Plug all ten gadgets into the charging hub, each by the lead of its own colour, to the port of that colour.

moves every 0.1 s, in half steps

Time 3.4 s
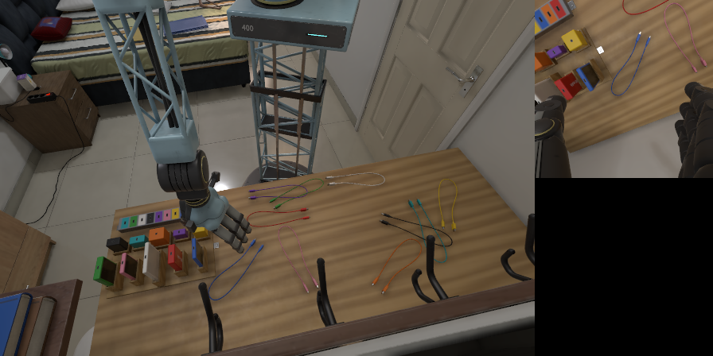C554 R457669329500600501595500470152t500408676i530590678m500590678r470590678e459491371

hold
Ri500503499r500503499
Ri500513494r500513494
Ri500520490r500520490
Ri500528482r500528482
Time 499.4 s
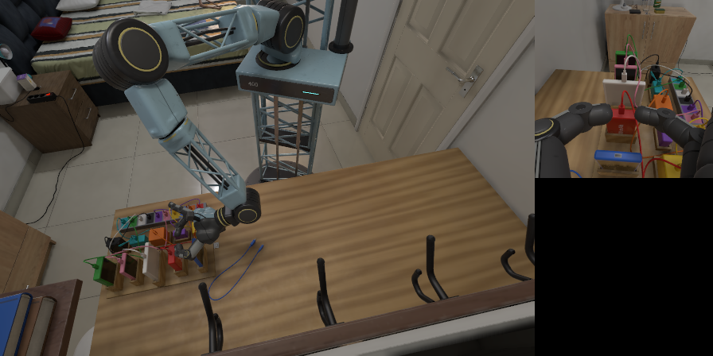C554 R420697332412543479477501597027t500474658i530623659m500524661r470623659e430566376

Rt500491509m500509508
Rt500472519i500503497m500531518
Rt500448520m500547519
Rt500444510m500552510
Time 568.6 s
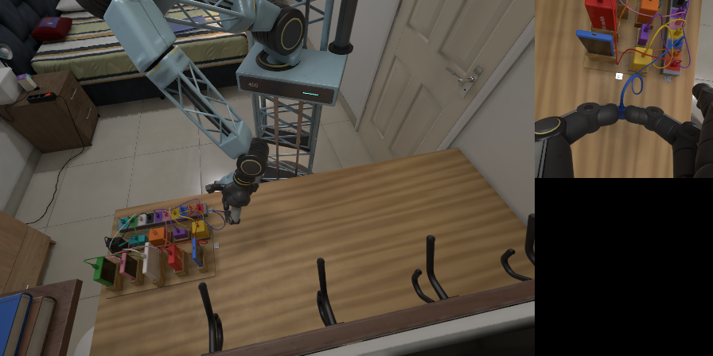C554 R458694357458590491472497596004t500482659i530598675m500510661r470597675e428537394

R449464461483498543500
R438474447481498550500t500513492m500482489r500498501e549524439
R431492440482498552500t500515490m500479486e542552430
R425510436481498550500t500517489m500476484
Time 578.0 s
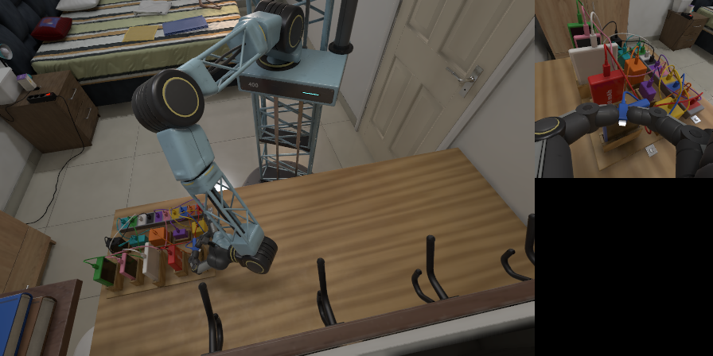C554 R431713331415547525526496597008t500482657i530620661m500513659r470619661e446584362

Rt500505498i500492506r500492506
R500504503i500492506m500492496r500492506
Ri500492505r500492506
Ri500492505r500492505
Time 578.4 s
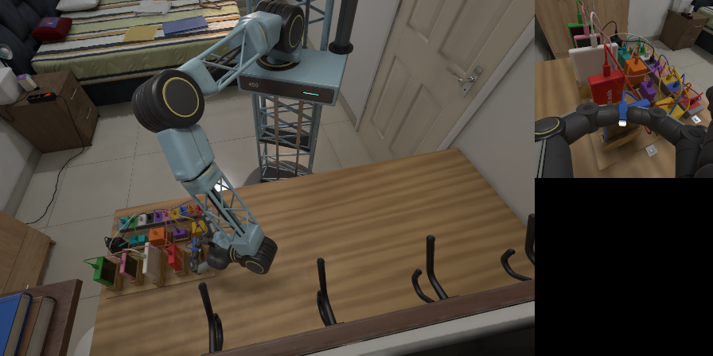C554 R431713331415547525526496597007t500482657i530610668m500513659r470611668e446584362

Ri500492505r500492505
Ri500492504
Ri500492504r500494504
Ri500493504r500495503
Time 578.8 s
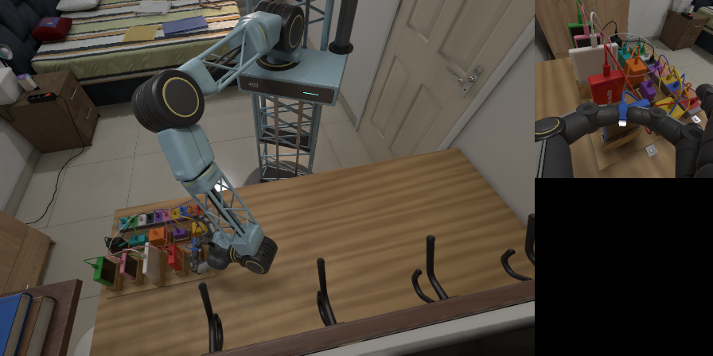C554 R431713331415547525526496597007t500482657i530601673m500513659r470603673e446584362

hold
R502502503501498502500i500496503r500499500
R504500505501494502500i500496502
R508500507501486504500m500491496r500499500
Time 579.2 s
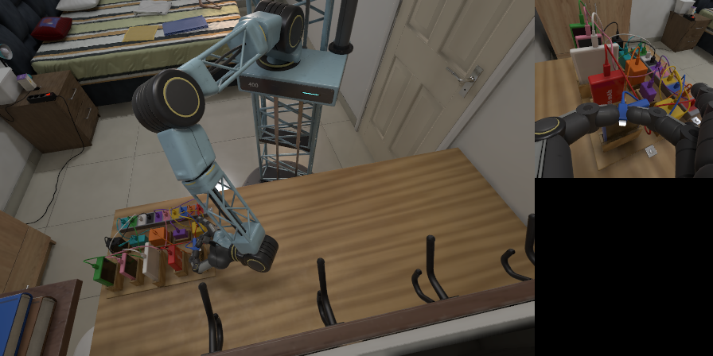C554 R432713331414546522523496597007t500482657i530596676m500513659r470600674e447584362

R512500509502482509500t500505498r500497501
R515500509502480509500m500492497r500496502
R515500506500478510500t500504499m500493497r500496502
R511502507500478510500t500502500m500496498
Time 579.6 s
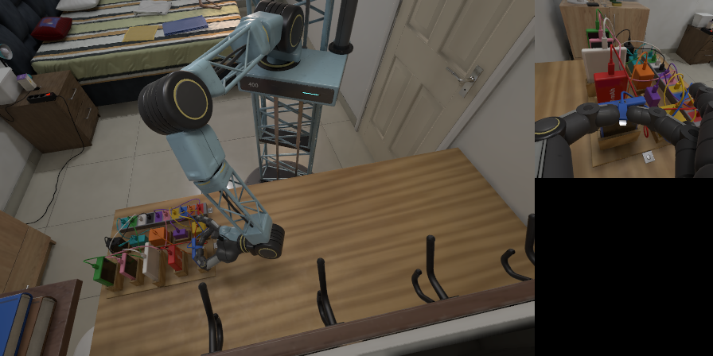C554 R434712333408539508507497600007t500482657i530595676m500513660r470596676e451583359

R511504507499482508500i500503499r500501499
R509504505499488506500i500505498r500504498
R505502504500492503500i500506497r500505497
Rr500504498
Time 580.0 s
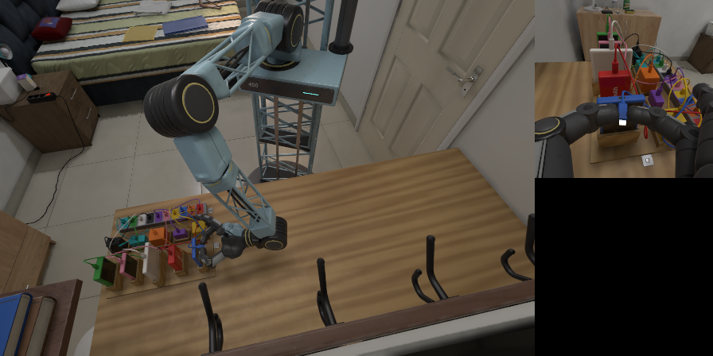C554 R436713333407536500499497600008t500482657i530599674m500514660r470600674e455584358

hold
Ri500502499r500502499
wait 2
R499496498500502500500
R497492492500508500500
